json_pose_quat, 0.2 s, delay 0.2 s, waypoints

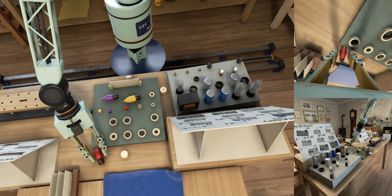R 631 -719 32, 47 -13 -88, 27 96 0, 43. Base. Camera 963 -644 880, -39 27 -88, 68 73 -8
{"arm": {"position": [0.631, -0.719, 0.032], "rotation": [0.247, 0.130, 0.959, -0.034], "gripper": 0.043}, "base": [0.000, 0.000, 0.000]}

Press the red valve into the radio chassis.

{"arm": {"rotation": [0.247, 0.134, 0.959, -0.036], "gripper": 0.003}, "base": [0.000, 0.000, -0.001]}
